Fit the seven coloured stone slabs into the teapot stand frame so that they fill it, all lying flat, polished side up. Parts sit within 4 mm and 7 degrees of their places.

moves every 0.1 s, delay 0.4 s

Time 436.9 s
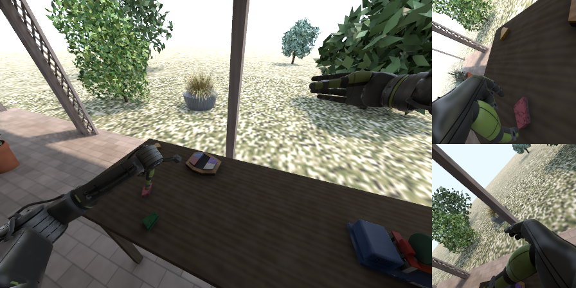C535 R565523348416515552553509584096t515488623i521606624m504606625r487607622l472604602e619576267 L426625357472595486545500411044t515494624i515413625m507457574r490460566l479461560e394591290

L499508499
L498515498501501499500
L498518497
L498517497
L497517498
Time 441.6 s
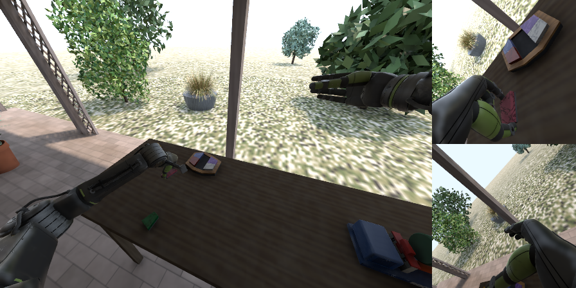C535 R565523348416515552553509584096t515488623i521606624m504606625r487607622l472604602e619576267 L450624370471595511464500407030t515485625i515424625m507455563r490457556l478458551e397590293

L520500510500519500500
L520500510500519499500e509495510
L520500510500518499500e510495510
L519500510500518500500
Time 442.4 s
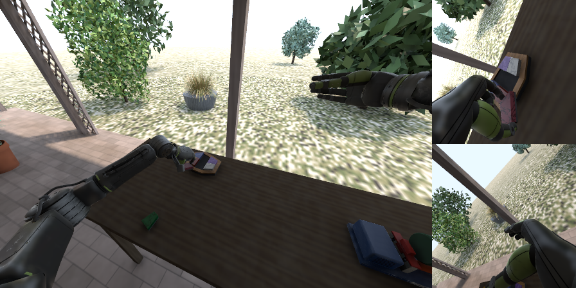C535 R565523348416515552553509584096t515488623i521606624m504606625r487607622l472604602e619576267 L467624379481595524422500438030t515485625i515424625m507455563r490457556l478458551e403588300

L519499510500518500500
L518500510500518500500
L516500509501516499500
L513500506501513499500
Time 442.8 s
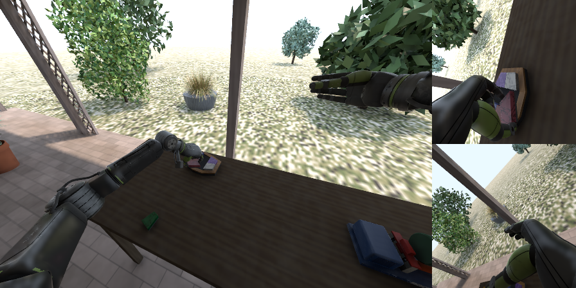C535 R565523348416515552553509584096t515488623i521606624m504606625r487607622l472604602e619576267 L476624384488595528408500462030t515485625i515424625m507455563r490457556l478458551e411587305

L509500504500509500500
L505499502500505500500
hold
hold
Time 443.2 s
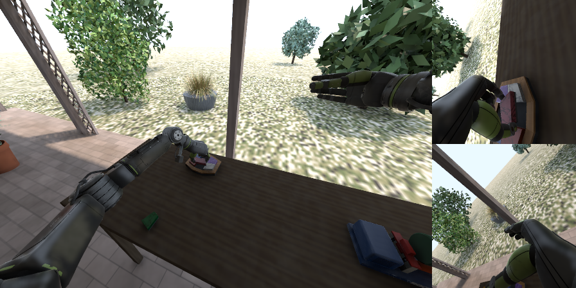C535 R565523348416515552553509584096t515488623i521606624m504606625r487607622l472604602e619576267 L484624388496595531401500487030t515485625i515424625m507455563r490457556l478458551e421585310

hold
B500502498
B500509493
B500519485
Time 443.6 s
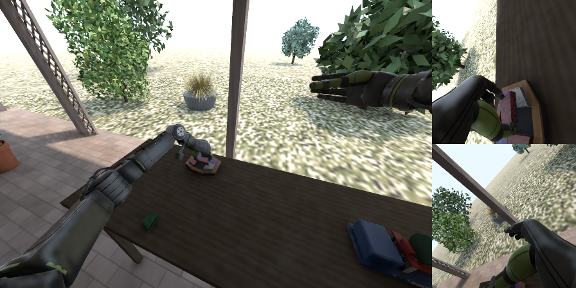C535 R565523348416515552553509584096t515488623i521606624m504606625r487607622l472604602e619576267 L487624390499595531400500496030t515485625i515424625m507455563r490457556l478458551e426584312

B501530476
B501539469
B501547463
B502553457
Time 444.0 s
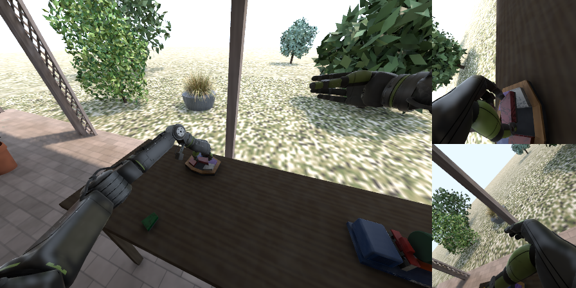C535 R565523348416515552553509584096t515488623i521606624m504606625r487607622l472604602e618576267 L486624390499595531400500496030t515485625i515424625m507455563r490457556l478458551e425584312

B503558453
B503562450
B503564448
B503565448
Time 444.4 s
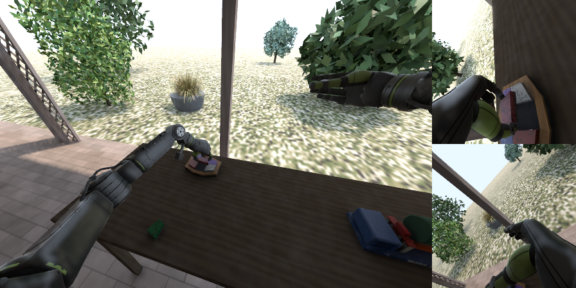C535 R565523348416515552553509584096t515488623i521606624m504606625r487607622l472604602e621576269 L486624390499595531400500495030t515485625i515424625m507455563r490457556l478458551e427584310

B503564448
B502561450
B502557453
B502552458
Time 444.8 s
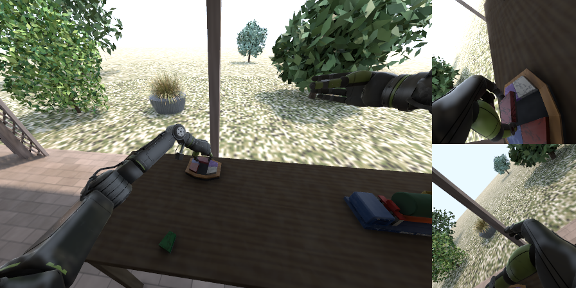C535 R565523348416515552553509584096t515488623i521606624m504606625r487607622l472604602e622576269 L487624390499595531400500495030t515485625i515424625m507455563r490457556l478458551e428584310

B502546463
B501538470
L501500499 B500529477
B500519485
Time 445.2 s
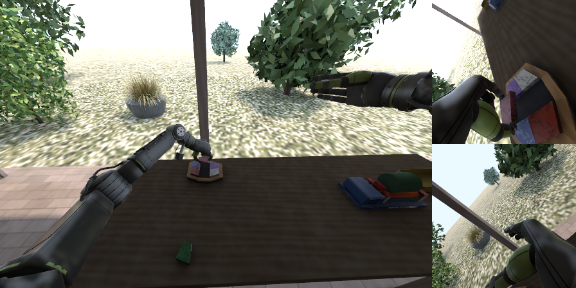C535 R565523348416515552553509584096t515488623i521606624m504606625r487607622l472604602e619576267 L487624390499595531400500495030t515485625i515424625m507455563r490457556l478458551e427584312

B500509492
hold
hold
hold
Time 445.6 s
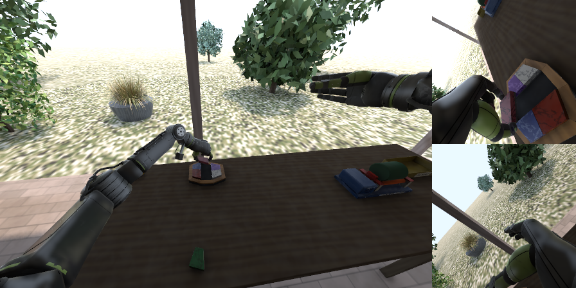C535 R565523348416516552553509584096t515488623i521606624m504606625r487607622l472604602e621576267 L487624390499595531400500496030t515485625i515424625m507455563r490457556l478458551e427584311

hold
hold
hold
hold
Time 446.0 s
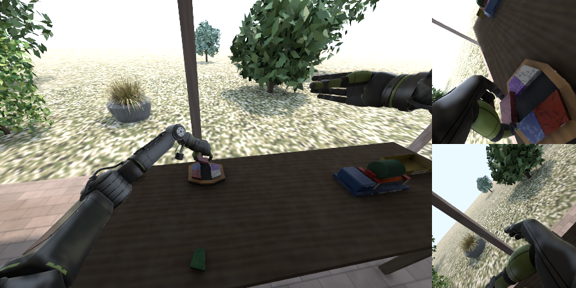C535 R565523348416515552553509584096t515488623i521606624m504606625r487607622l472604602e619576267 L487624390499595531400500496030t515485625i515424625m507455563r490457556l478458551e426584312

L501503498501499498500
L503507498501499496500
L503509498502499495500
L503508498502499496500
L501508498501499497500
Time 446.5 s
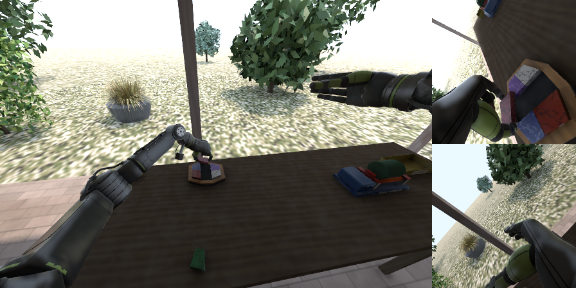C535 R565523348416515552553509584096t515488623i521606624m504606625r487607622l472604602e619576267 L487624390499595531400500495030t515485625i515424625m507455563r490457556l478458551e426584312

L500506499
L499504499500500500500
L498502499500500501500
L499502500500500504500
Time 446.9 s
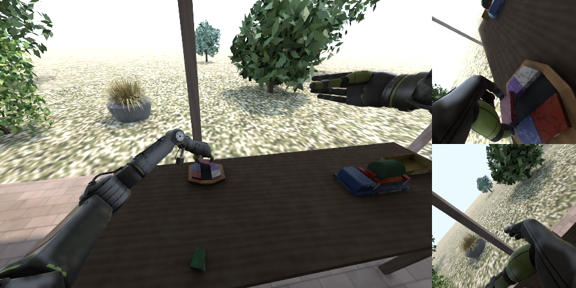C535 R565523348416515552553509584096t515488623i521606624m504606625r487607622l472604602e619576267 L489628389505594533400507494030t515485625i515424625m507455563r490457556l478458551e425588310

L501503500499500507500
L501503499
L501502499500500502500
hold
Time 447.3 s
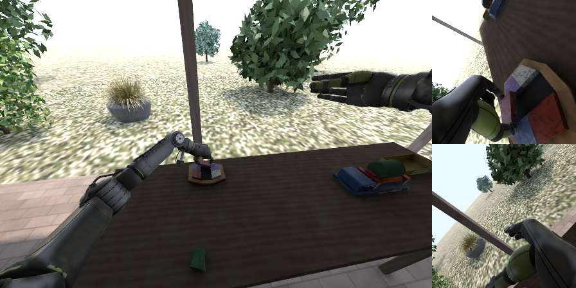C535 R565523348416515552553509584096t515488623i521606624m504606625r487607622l472604602e619576267 L488630389504594533400507493030t515485625i515424625m507455563r490457556l478458551e425588310

hold
hold
hold
hold
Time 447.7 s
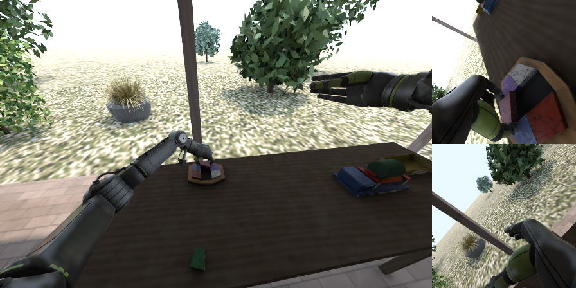C535 R565523348416515552553509584096t515488623i521606624m504606625r487607622l472604602e619576267 L489631389498595532400501493030t515485625i515424625m507455563r490457556l478458551e427587311

hold
hold
L500501499
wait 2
L500500498499500500500
Lt502488498i501511498
L500500499499501499500t500496500i500504500
Lt500501500i500499500
L499500499500500500500t500503500i500497500
Lt500505500i500495500
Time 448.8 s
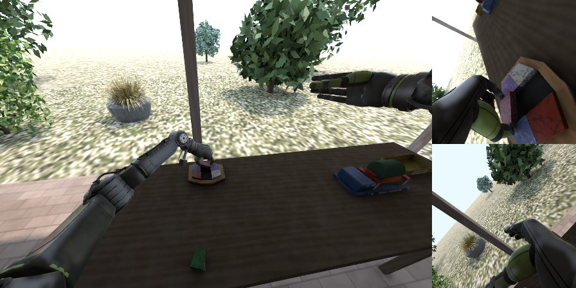C535 R565523348416515552553509584096t515488623i521606624m504606625r487607622l472604602e619576267 L489631389498595532400500493030t515485625i515424625m507455563r490457556l478458551e427587311

Lt500505500i500494500m500501505r500502504l500500503
Lt500502500i500496500m500502507r500501504l500501503
Lm500501508r500502507l501502506
Lt500499500m500500506
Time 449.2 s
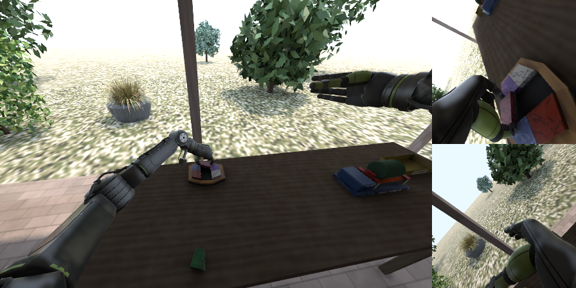C535 R565523348416515552553509584096t515488623i521606624m504606625r487607622l472604602e619576267 L489631389499595531400501494033t515487625i515422625m507455563r490457556l478458551e427587311

Lt500499500m500500505r500500503l500500503
Lr500500502l500500502
Lr500500502
hold
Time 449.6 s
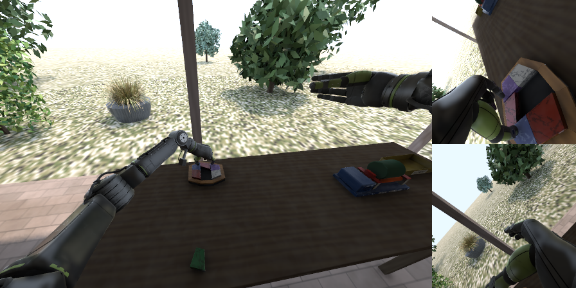C535 R565523348416515552553509584096t515488623i521606624m504606625r487607622l472604602e619576267 L489631389499595531400501494039t515490625i515417625m507457570r490459562l478460556e427587311

L500498499t500504500i500496500r500500502l501500501
L499489499
L497481499500498500500
L491485499500492500500
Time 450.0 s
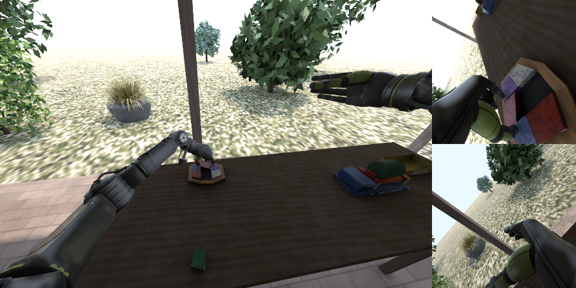C535 R565523348416515552553509584096t515488623i521606624m504606625r487607622l472604602e619576267 L489631389499595531400501494038t515490625i515417625m507457574r490459565l478460558e427587311

L484494498501487500500
L478500497501483500500
L477501497501482500500
L478501497500482501500
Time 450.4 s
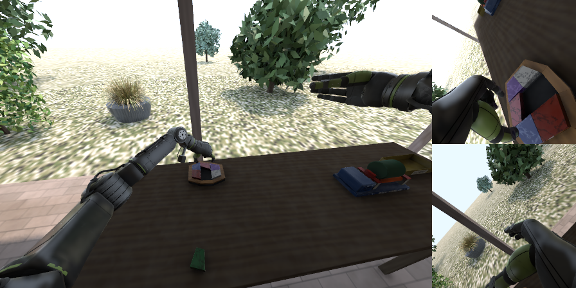C535 R565523348416515552553509584096t515488623i521606624m504606625r487607622l472604602e619576267 L487625389497595531401501489043t515493625i515413625m507457574r490459566l479460559e424585311

L478500497500481501500
L478500497501481500500
L478501497501482500500
L478500498500482501500
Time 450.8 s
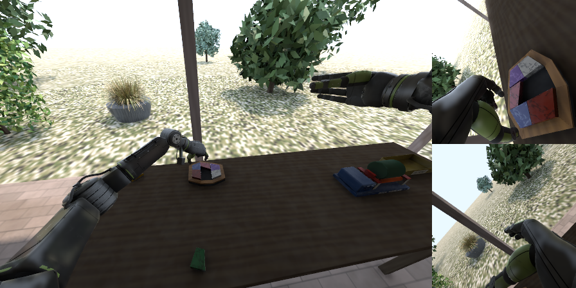C535 R565523348416515552553509584096t515488623i521606624m504606625r487607622l472604602e619576267 L478625388489595530407501464043t515493625i515413625m507457574r490459566l479460559e415587307

L477501498500481501500e489497495
L477500498501481501500
L478500497501482501500
L478501497500482500500
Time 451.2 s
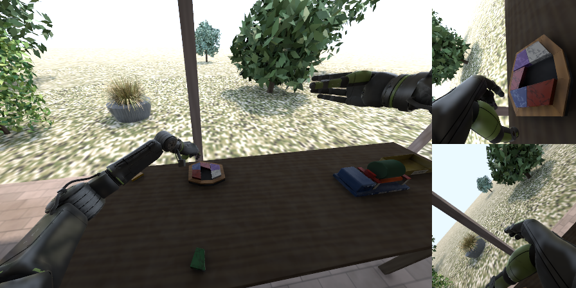C535 R565523348416515552553509584096t515488623i521606624m504606625r487607622l472604602e619576267 L469625388482594527418501442043t515493625i515413625m507457574r490459566l479460559e410587304

L478500498500482500500
L478500498500482501500
L477500497500481501500
L477500497501481501500
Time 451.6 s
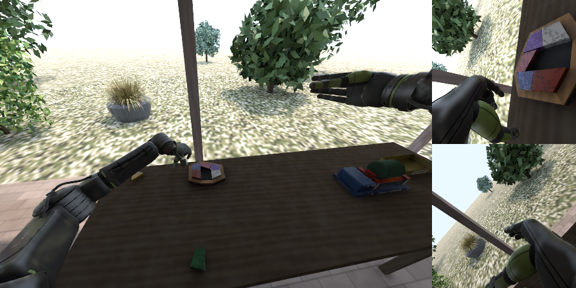C535 R565523348416515552553509584096t515488623i521606624m504606625r487607622l472604602e619576267 L459625387474594522437501422043t515493625i515413625m507457574r490459566l479460559e405587302

L478500497501482501500
L478500498500482501500
L478500498500482501500
L478500498500482501500
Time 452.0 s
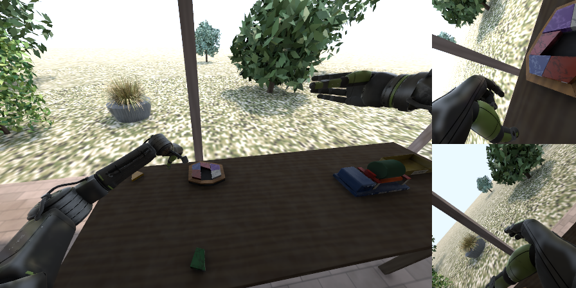C535 R565523348416515552553509584096t515488623i521606624m504606625r487607622l472604602e619576267 L449625386469594513462500408043t515493625i515413625m507457574r490459566l479460559e404587300

L478500497500482501500
L478499498500482501500
L477500498500482501500
L477500498500482501500
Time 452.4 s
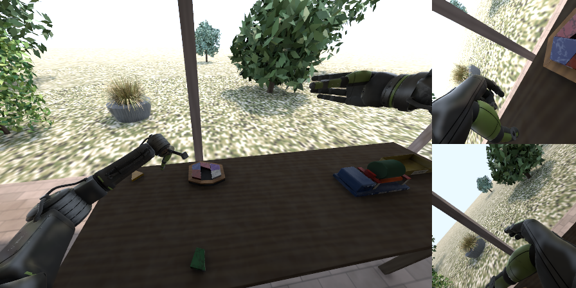C535 R565523348416515552553509584096t515488623i521606624m504606625r487607622l472604602e619576267 L439625385465594505488501401043t515493625i515413625m507457574r490459566l479460559e403588300

L477500497500482501500
L477500497500482501500
L477500498500482500500
L477500498500482500500
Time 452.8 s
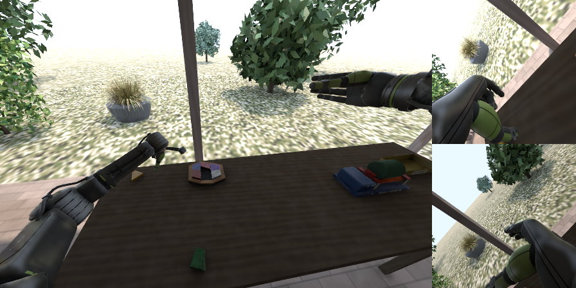C535 R565523348416515552553509584096t515488623i521606624m504606625r487607622l472604602e619576267 L429625385465593495516500401043t515493625i515413625m507457574r490459566l479460559e404588300

L477500498500482501500
L477500498499482501500e506493507
L477500497499482501500
L479500497500483501500
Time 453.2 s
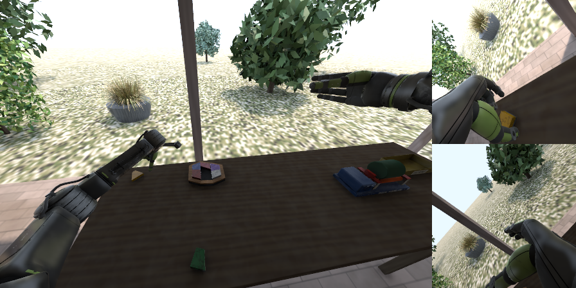C535 R565523348416515552553509584096t515488623i521606624m504606625r487607622l472604602e619576267 L417625384468593484545500411043t515493625i515413625m507457574r490459566l479460559e406587302

L481500498500484500500
L484501498500487500500
L489501498500491501500
L494501498
